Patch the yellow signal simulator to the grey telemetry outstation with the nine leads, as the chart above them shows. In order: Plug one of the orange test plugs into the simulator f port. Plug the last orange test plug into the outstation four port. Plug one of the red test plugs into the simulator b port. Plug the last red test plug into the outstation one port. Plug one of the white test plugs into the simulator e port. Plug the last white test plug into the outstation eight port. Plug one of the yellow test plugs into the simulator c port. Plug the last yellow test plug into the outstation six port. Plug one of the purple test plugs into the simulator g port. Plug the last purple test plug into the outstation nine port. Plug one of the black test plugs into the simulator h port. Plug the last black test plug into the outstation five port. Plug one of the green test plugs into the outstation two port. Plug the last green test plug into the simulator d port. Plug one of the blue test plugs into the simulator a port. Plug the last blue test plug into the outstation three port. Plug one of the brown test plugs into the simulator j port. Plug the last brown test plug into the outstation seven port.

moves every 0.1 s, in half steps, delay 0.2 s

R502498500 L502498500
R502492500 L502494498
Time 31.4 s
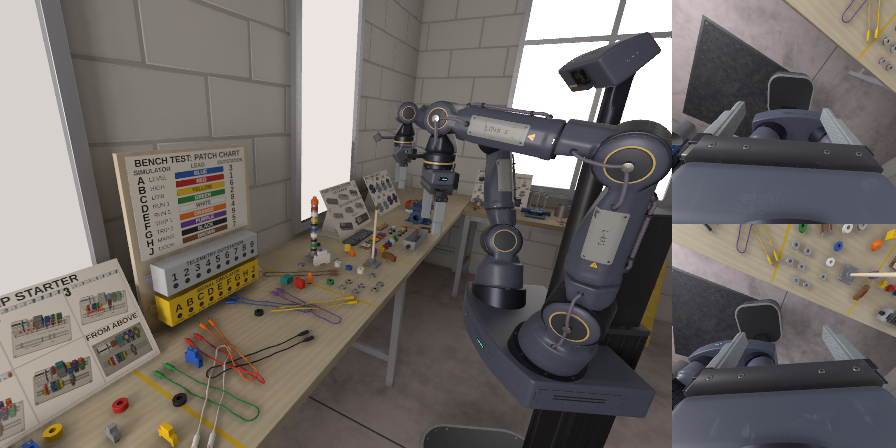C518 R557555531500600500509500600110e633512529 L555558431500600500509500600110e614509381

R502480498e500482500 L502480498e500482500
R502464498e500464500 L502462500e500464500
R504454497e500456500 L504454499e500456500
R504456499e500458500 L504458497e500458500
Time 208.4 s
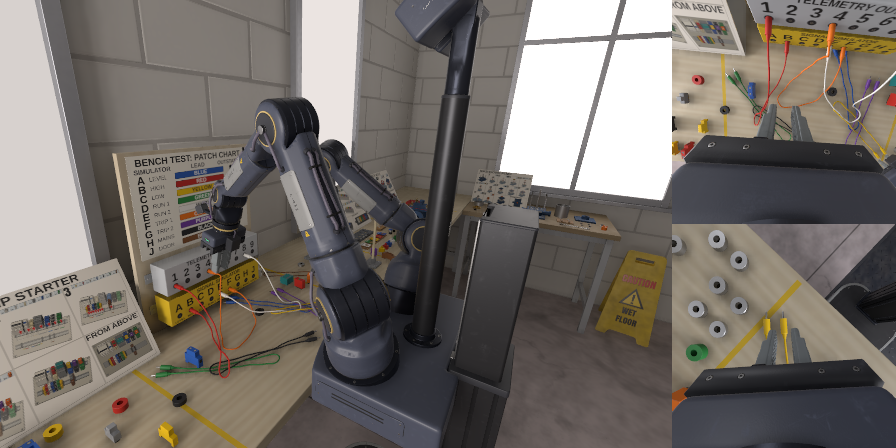C518 R517658520548587515529500404020e493532485 L421605462478597514553500585021e476504404

R506524501504500485500
R510524503503500492500
R513522504
R512520502
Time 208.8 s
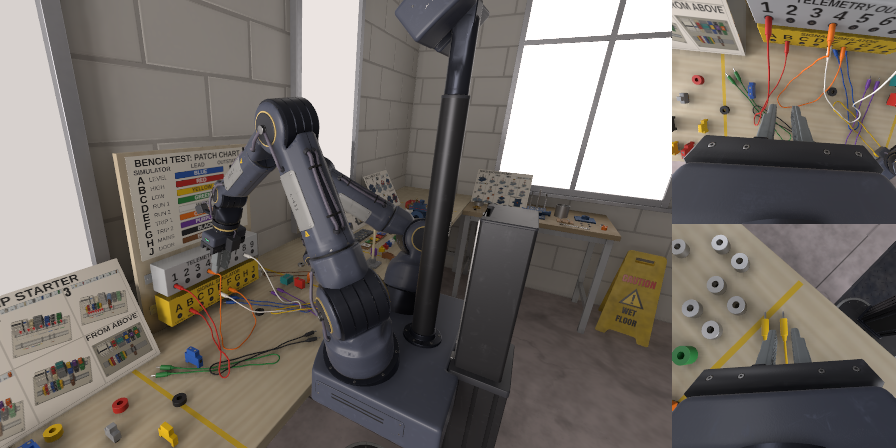C518 R518663521556581517529500404020e486542481 L421605462478596514553500585021e476504404

R512516502500500500500
R510512503
hold
hold
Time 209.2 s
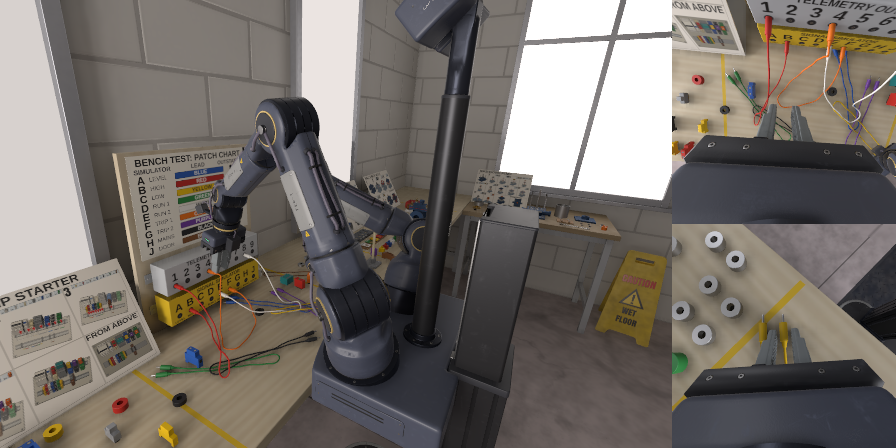C518 R521667521556581517529500404020e485546483 L421605462478596514553500585021e476504404

hold
R502498500500500500480
hold
hold
R502500498
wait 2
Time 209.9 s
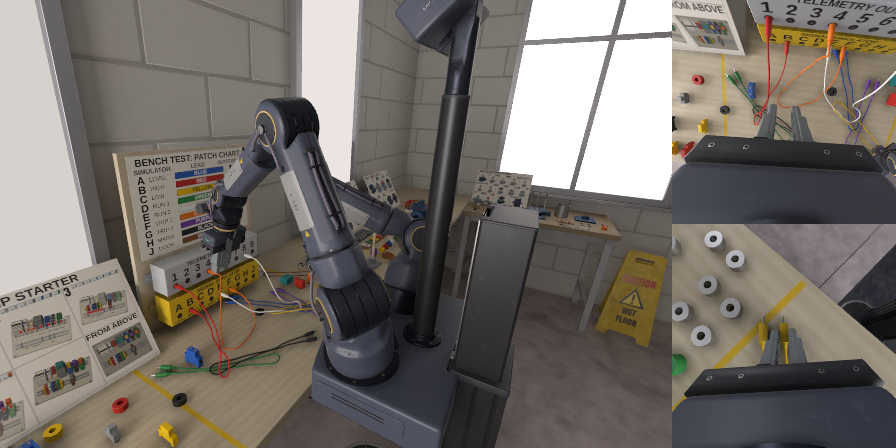C518 R521666521556581517529500404011e485546483 L421605462478596514553500585021e476504404

R502486500
R502462500
R500432500500498502500
R500408498498496502500e548412484
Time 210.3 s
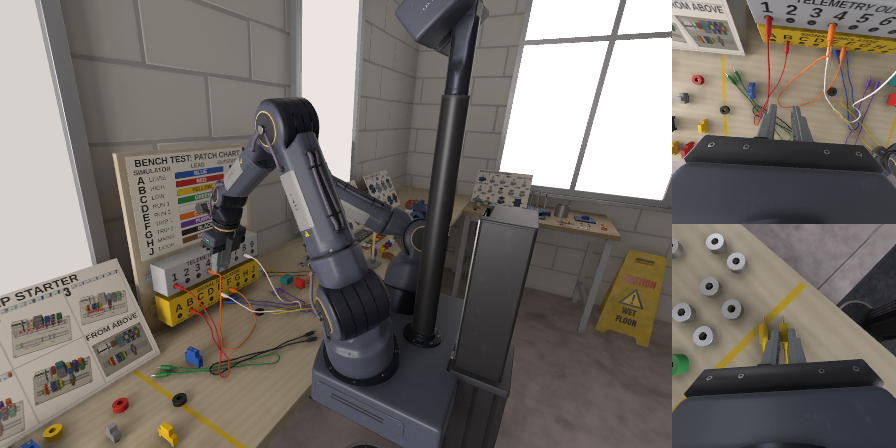C518 R521663521556581517529500404011e486543482 L421605462478597514553500585021e476504404

R498400498497490506500e565402486
R494402499496482513500e581400483
R490410499494476517500
R488418498490474519500
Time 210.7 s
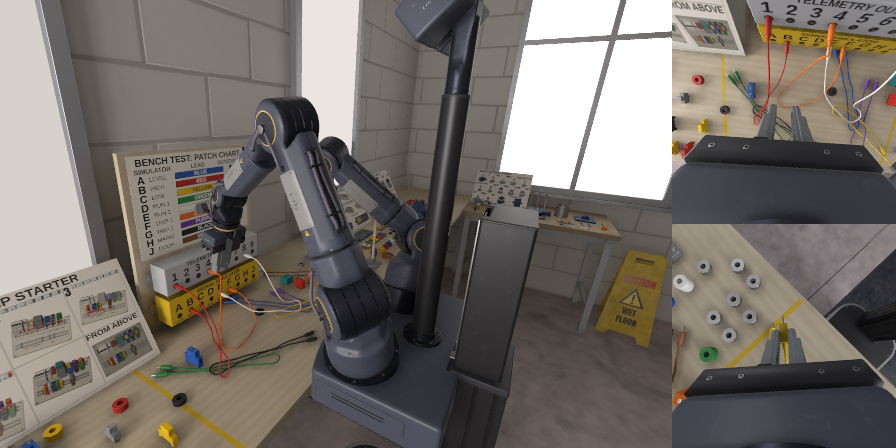C518 R519640521547586520539500408011e500521478 L421605462478597514553500585021e476504404

R488424498488472520500
R488428498488472518500
R487428496488472518500
R487426496488472518500
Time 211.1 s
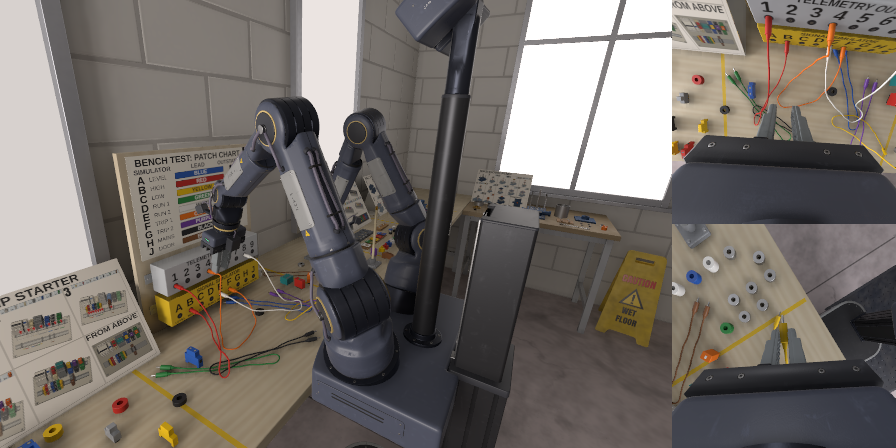C518 R516623521529593521558500419011e525503478 L421605462478597514553500585021e476504404

R489426493486472516500
R489426493484472516500
R487424494484472514500
R487424494484472514500
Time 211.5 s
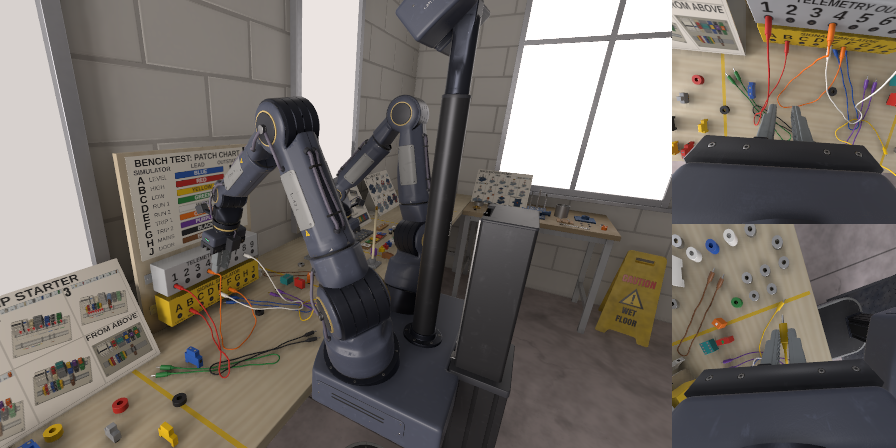C518 R514609520514598516572500431011e555497485 L421605462478597514553500585021e476504404

R483426496487470508500
R474426503496468501500
R465430507507468495500
R463444511517472492500
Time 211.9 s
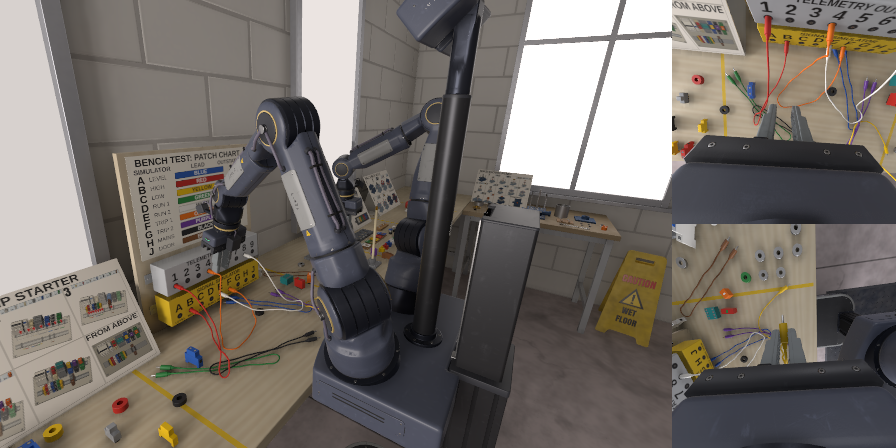C518 R508590520506599510588500453011e573499492 L421605462478597514553500585021e476504404

R461452513523474491500
R462454515525472493500
R462452515525472493500
R462452515523474493500
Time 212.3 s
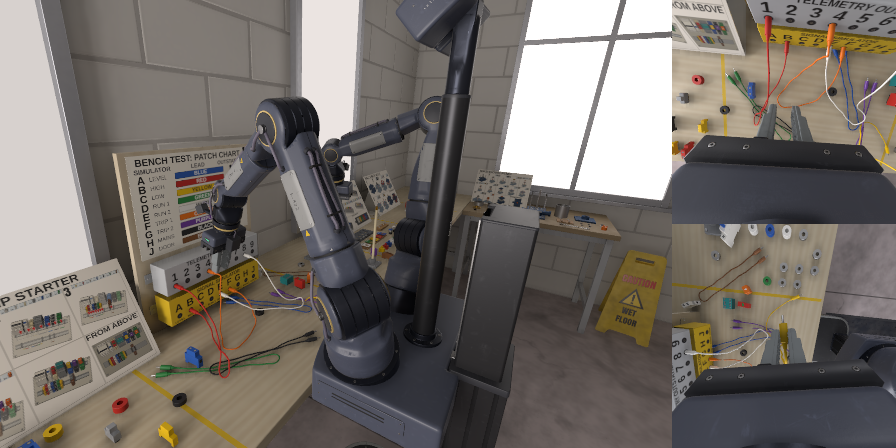C518 R501581523508596526595500470011e567498489 L421605462478597514553500585021e476504404

R460452515524474495500
R460452515526474497500
R458452516526474499500
R458452516526474501500
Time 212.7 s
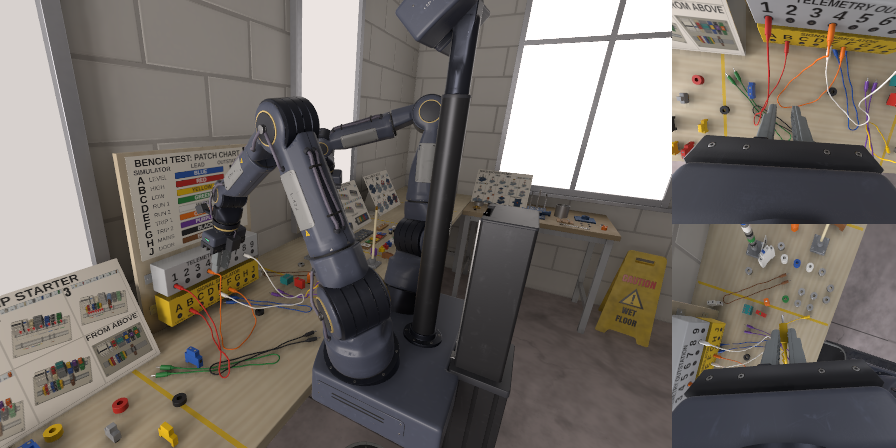C518 R490569527504588547600499492011e562497485 L421605462478596514553500585021e476504404

R457450514526474501500
R457450514525474503500
R455450514525472503500
R457450514525472505500
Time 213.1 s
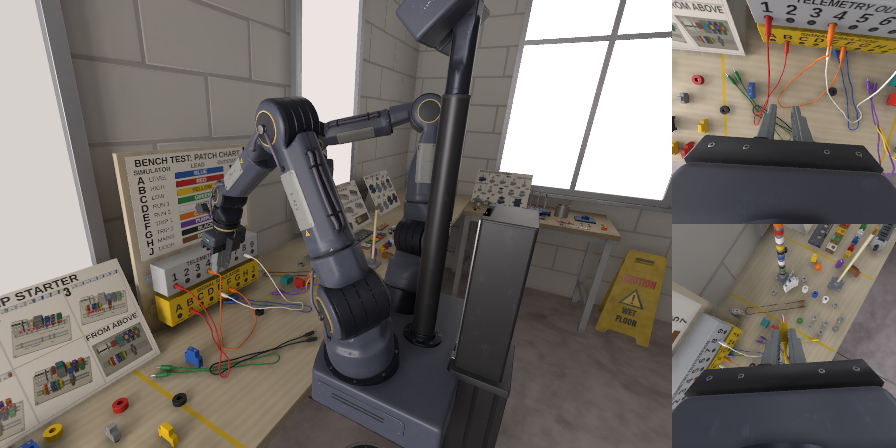C518 R480558531492578562599500512011e561496483 L421605462478596514553500585021e476504404

R459444511523474507500
R465436509523472507500
R474424505519470506500
R486410500515468506500
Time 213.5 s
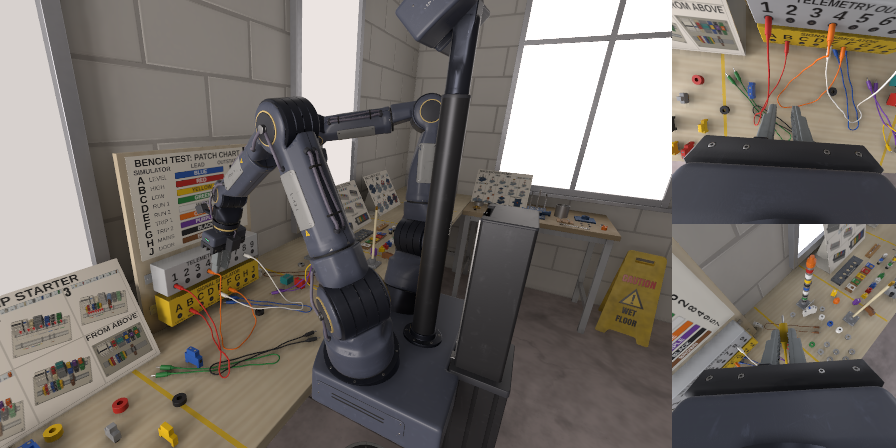C518 R472547533477567571595500531011e563496484 L421605462478597514553500585021e476504404

R494396497513464506500
R499394494509466505500
R499390494509466507500
R499392492509466507500
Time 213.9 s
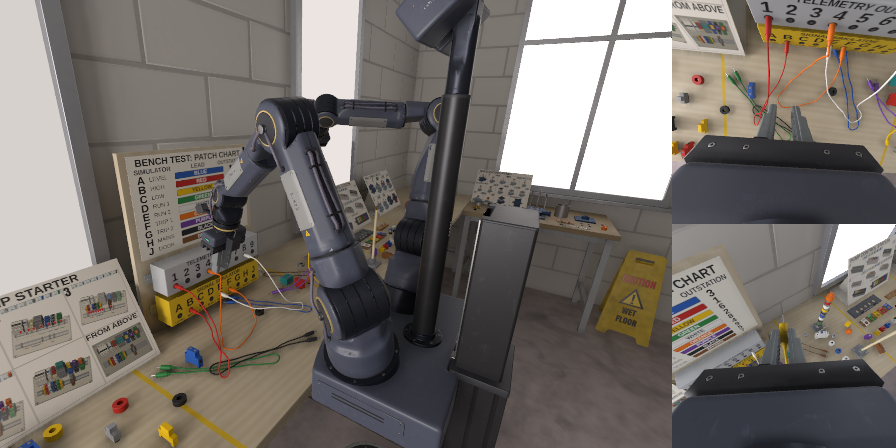C518 R470523533454558567582500557011e574499492 L421605462478596514553500585021e476504404

R499394492509466507500
R499396490507466507500
R501404492507468507500
R501416492507472507500
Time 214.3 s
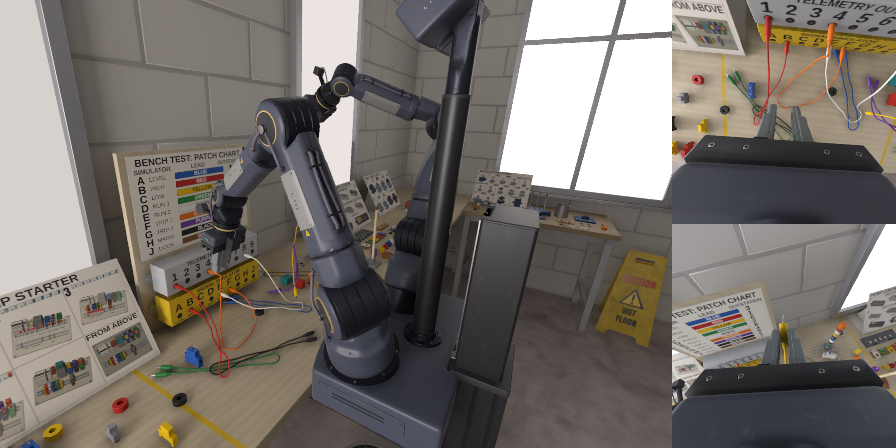C518 R469500532435552556565500576011e579502496 L421605462478597514553500585021e476504404

R501432492505478507500
R499452494503486504500
R499472496502492502500
R501488496
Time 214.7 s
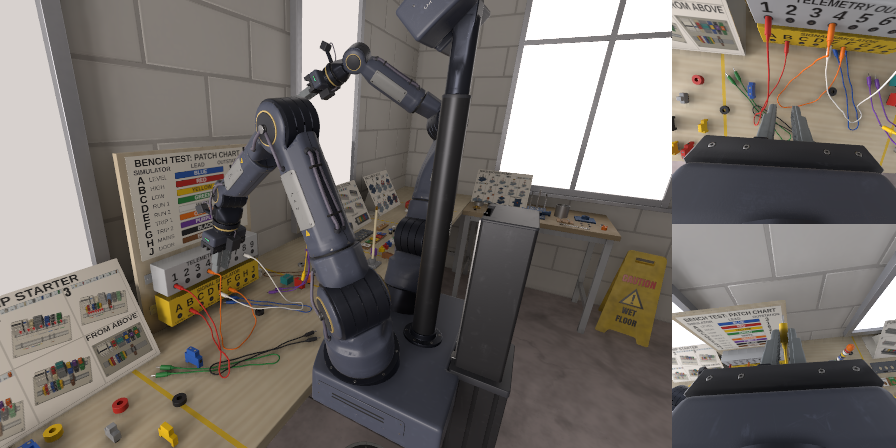C518 R469488531426548547554500584011e579502496 L421605462478596514553500585021e476504404

hold
hold
hold
hold
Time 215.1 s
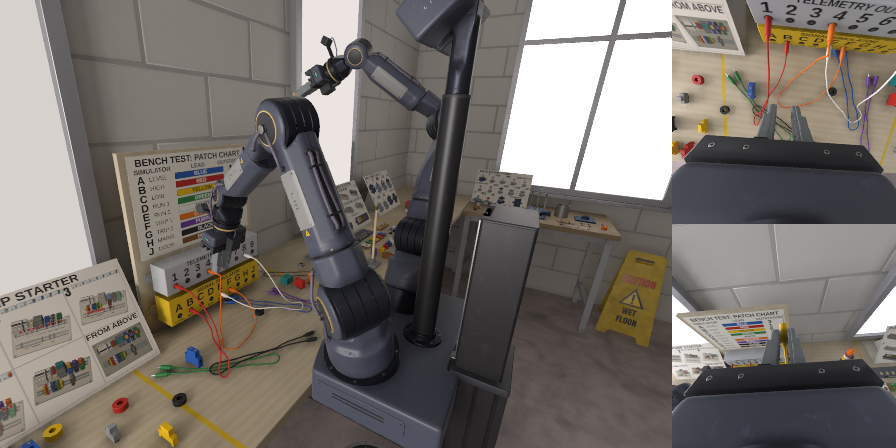C518 R469486531425547546553500585011e579501496 L421605462478596514553500585021e476504404

hold
hold
hold
hold
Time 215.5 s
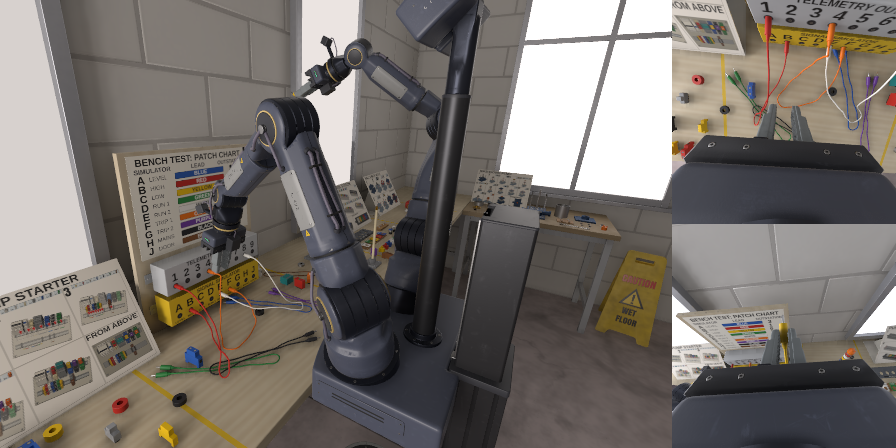C518 R469486531425547546553500585011e579501496 L421605462478596514553500585021e476504404

hold
hold
hold
hold
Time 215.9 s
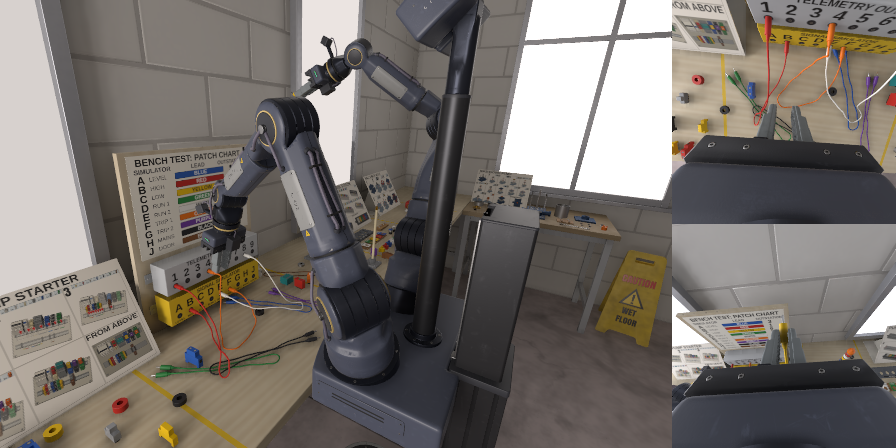C518 R469487531425547546553500585011e579501496 L421605462478596514553500585021e476504404

hold
hold
hold
hold
